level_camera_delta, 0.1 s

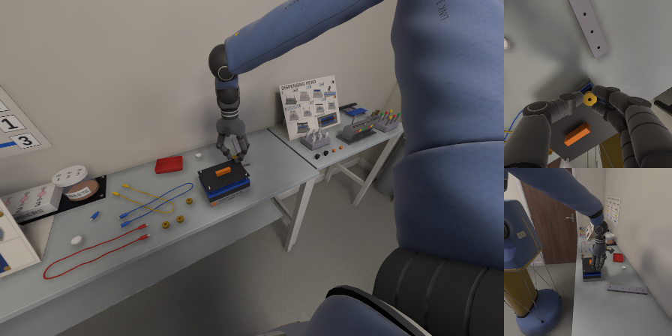R -77 472 609, 0 100 0, 98 0 -22, 13, tips 0 -18 176, 15 16 177, -15 18 178. Base. Camera 591, 0 66 75, 100 0 0

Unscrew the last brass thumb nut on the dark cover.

R500499498500452500487t500511496i500494498m500492497 B500500500
